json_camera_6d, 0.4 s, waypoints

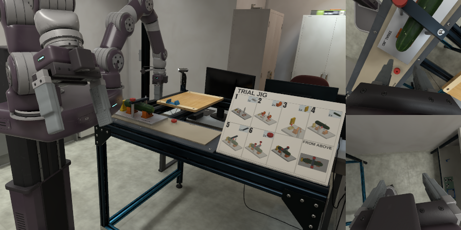R -154 11 432, 26 96 -7, -49 8 -87, 94. L -79 -102 1381, -5 95 31, 20 -29 94, 50. Base. Camera 477, 4 -95 -31
{"right": {"position": [-0.154, 0.011, 0.432], "rotation": [0.830, -0.261, -0.493, -0.491, 0.075, -0.868], "gripper": 0.094}, "left": {"position": [-0.079, -0.102, 1.381], "rotation": [-0.978, -0.112, 0.176, 0.202, -0.289, 0.936], "gripper": 0.050}, "base": [0.000, 0.000, 0.000]}

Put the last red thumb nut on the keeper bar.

{"right": {"position": [-0.153, 0.012, 0.432], "rotation": [0.830, -0.260, -0.493, -0.491, 0.076, -0.868], "gripper": 0.094}, "left": {"position": [0.012, -0.023, 1.374], "rotation": [-0.972, 0.033, -0.231, -0.230, -0.306, 0.924], "gripper": 0.050}, "base": [0.000, 0.000, 0.000]}
